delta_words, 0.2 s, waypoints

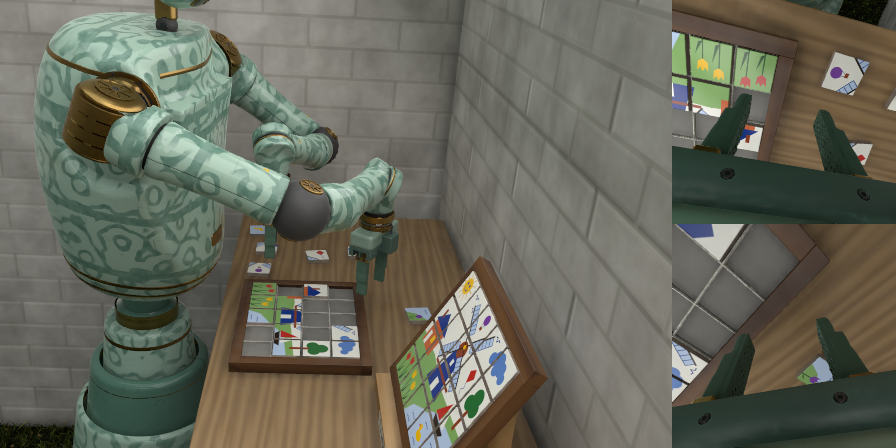R 104 662 1228, 0 100 -1, 53 1 85, 60. L -100 621 1290, -1 100 0, -3 0 100, 60. Base. Camera 1504, 2 40 91, 100 -5 0

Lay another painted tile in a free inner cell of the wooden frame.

R right 0 B499496516
